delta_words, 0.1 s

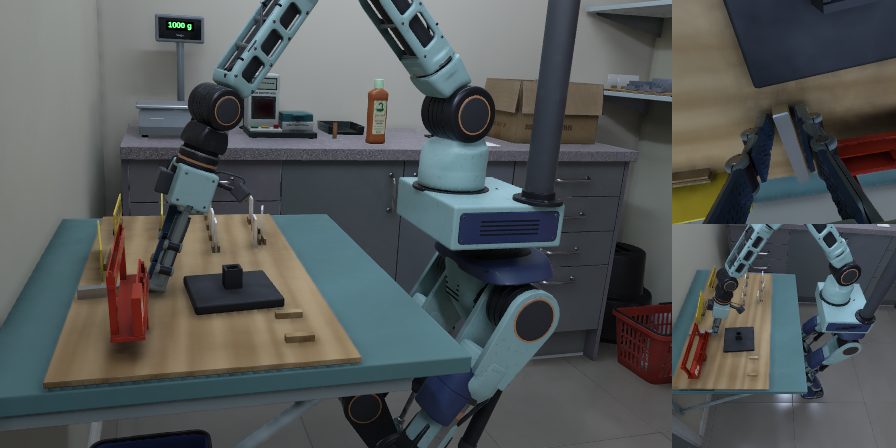R -266 344 939, -30 94 -14, 40 0 -91, 26. Base. Camera 380, 1 26 97, 100 -5 0

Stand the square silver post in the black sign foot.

R right 0 close 26 B500500500
